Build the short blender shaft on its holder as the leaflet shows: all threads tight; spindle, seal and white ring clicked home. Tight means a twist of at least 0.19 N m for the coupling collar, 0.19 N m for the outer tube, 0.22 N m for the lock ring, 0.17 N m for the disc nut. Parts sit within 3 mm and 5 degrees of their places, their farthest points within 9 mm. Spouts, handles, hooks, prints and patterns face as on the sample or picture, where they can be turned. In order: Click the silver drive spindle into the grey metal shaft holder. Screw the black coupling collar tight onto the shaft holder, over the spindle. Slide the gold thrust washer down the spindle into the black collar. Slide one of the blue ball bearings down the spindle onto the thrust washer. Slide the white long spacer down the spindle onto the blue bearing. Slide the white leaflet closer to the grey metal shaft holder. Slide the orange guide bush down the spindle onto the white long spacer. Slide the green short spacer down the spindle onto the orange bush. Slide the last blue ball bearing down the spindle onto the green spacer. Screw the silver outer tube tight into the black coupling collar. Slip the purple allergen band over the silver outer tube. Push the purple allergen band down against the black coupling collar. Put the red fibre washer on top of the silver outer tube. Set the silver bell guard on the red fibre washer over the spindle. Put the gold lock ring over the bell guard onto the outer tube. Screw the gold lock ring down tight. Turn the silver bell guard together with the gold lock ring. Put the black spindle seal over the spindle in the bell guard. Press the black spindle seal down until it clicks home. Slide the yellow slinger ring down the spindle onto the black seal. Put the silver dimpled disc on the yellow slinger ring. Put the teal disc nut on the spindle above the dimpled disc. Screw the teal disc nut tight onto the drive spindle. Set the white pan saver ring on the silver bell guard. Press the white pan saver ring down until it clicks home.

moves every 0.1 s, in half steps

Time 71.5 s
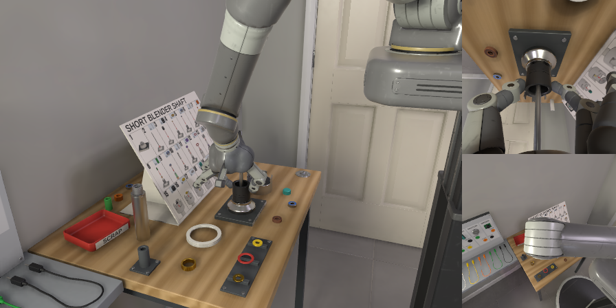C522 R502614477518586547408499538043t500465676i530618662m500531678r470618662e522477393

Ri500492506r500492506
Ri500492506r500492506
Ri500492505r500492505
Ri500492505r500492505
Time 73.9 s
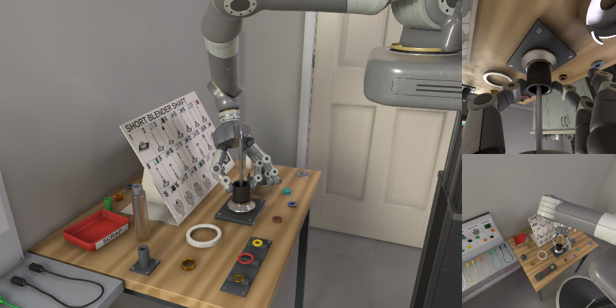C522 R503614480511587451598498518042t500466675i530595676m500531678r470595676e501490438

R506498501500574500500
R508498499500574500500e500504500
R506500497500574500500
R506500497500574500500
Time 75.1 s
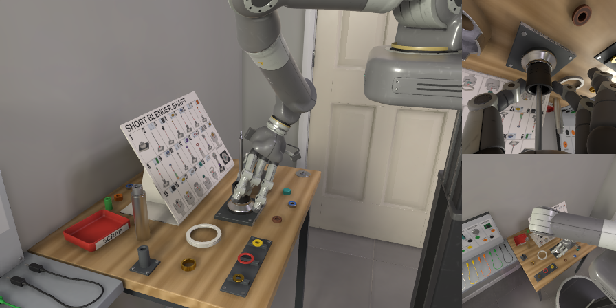C522 R504615478450587497502498400042t500466675i530595676m500531678r470594676e507489416

R497498492500574500500e529446443
R497498492502574500500e530434455
R497498494502564500500e526442472
R498498496500544500500
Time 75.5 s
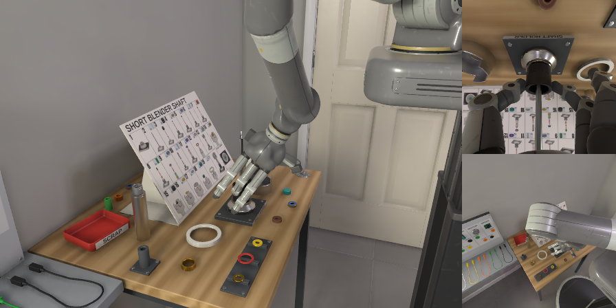C522 R504615478454586521454498411042t500465676i530595676m500531677r470594676e512478407

R500500496500524498500
hold
hold
Rt500517495m500476492
R500498500t500506499m500492498
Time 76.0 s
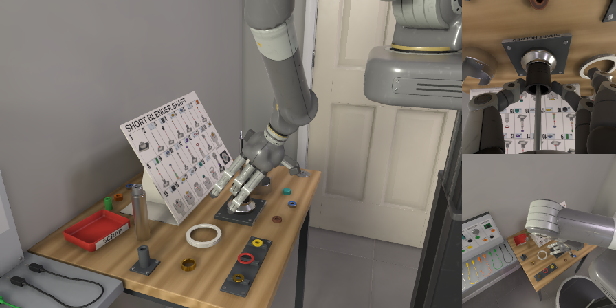C522 R504615478456587524449498414042t500465676i530595676m500531677r470594676e514475406

Rt500499500m500501500
Rt500498500m500502500
R500498500t500497500m500503500
Rt500496500m500503500
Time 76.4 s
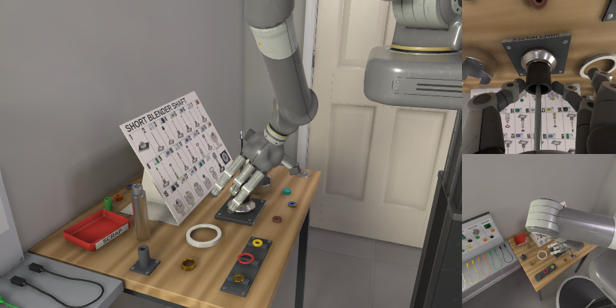C522 R504614478457587524448498415048t500463676i530595676m500533677r470594676e514474407

Rt500491499i500514493m500509500r500514493
Rt500493500i500520489r500517491
Ri500522486m500506501r500521488
Ri500515489r500515490
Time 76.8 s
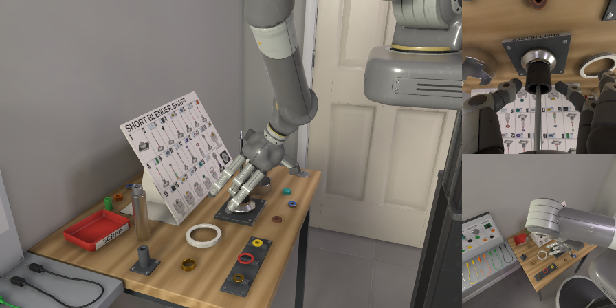C522 R504614478457587525448498415062t500456676i530613667m500541678r470610668e514474407

Ri500511491r500512491
R502496498r500509493
R506494497i500504496r500506495
R508492495i500502498e507496489
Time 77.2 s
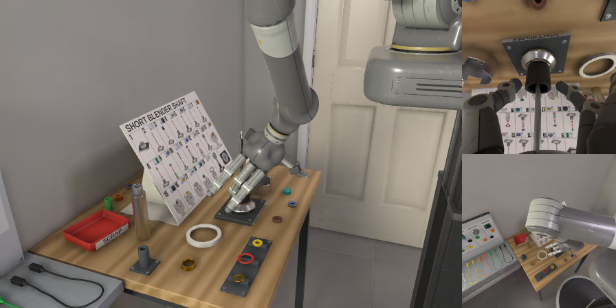C522 R505613477457587525448498415064t500455676i530623658m500542678r470624658e514473406

R508492495r500501499
hold
Ri500501500
hold
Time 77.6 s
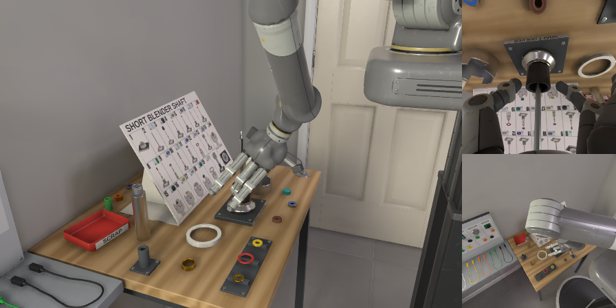C522 R506612477457587525448498415064t500455676i530625657m500542678r470625657e515473405

hold
R500494500
R500490500
R500488500
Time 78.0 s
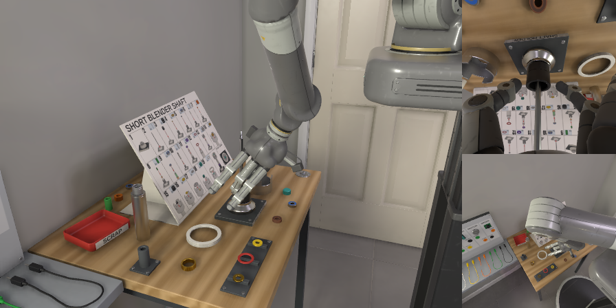C522 R506611477457587525448498415064t500455676i530625657m500542678r470625657e515472405

R500490500
R500494500
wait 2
Rm500501500
Rt500493502m500507502
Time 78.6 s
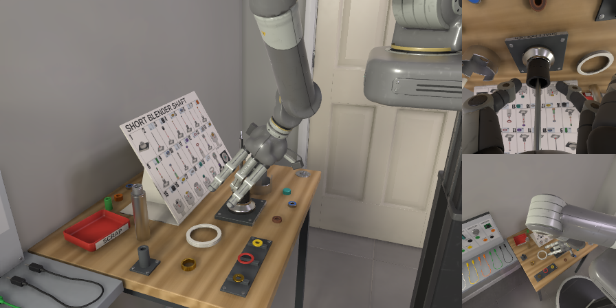C522 R505610477457587525448498415064t500455676i530625657m500542678r470625657e516470405

Rt500477505m500523504
Rt500462503m500538502
Rt500460498m500540498
Rm500527496
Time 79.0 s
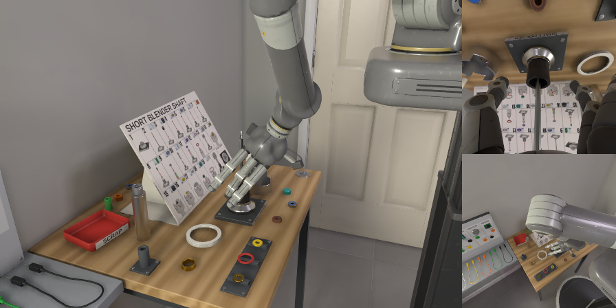C522 R505610477457587525448498415131t500423680i530625657m500578682r470625657e516470405

Rt500484495
hold
hold
R501504490
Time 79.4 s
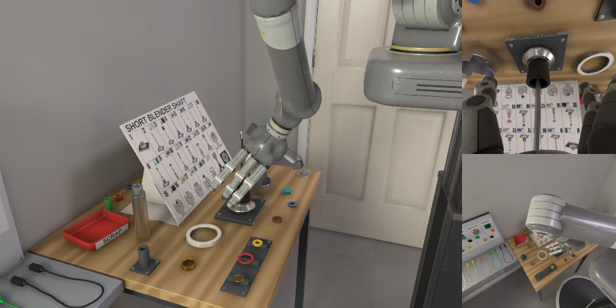C522 R505610477457587525448498415153t500409676i530625657m500590679r470625657e516470405

R502510480t500503500m500496500
R504514472500498500500t500512500m500489499
R505514467500494498500t500512500
R509516467500492498500t500511499m500490499
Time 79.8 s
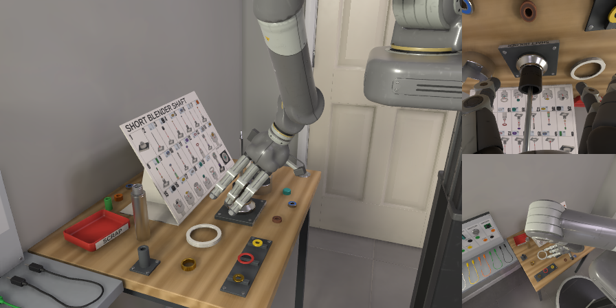C522 R506613471457587524450498414139t500417676i530625657m500580678r470625657e518472401

R511516467498490498500t500508500m500489500e510518475
R518520456495482494500t500507500m500488500e512522473
R525526444495474492500t500506500m500488500e513522469
R534528431497460488500t500506500m500488500e517526468
